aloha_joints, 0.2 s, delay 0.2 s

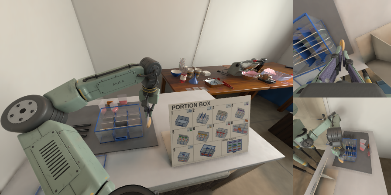R joints -38 108 69 118 -116 -99 -49, 576 -165 163, 0 0 -100, -59 -81 0, 2. Torso joints 617. Base. Camera 238 -30 542, 75 -27 -60, -34 -94 0
[-0.669, 1.886, 1.212, 2.054, -2.022, -1.722, -0.850, 0.02, 0.617, 0.000, 0.000, 0.000]

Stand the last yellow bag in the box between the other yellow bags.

[-0.626, 1.917, 1.087, 1.940, -2.087, -1.865, -0.545, 0.02, 0.618, 0.000, 0.000, 0.000]
